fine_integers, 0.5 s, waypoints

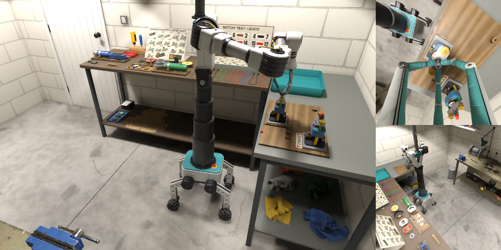R 465 -53 1036, 0 0 -100, 99 -15 0, 16, tips 0 -14 199, 12 7 199, -13 7 199. Base. Camera 248 -1418 1658, -21 81 -54, 97 23 -2
46477,-5292,103604,23768,20538,-7,1603,0,-1432,19856,1243,676,19867,-1280,736,19873,0,0,0

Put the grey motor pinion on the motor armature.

46490,-5278,102281,23724,20518,-61,135,0,-595,19616,141,83,19455,12,2,19413,12,20,5
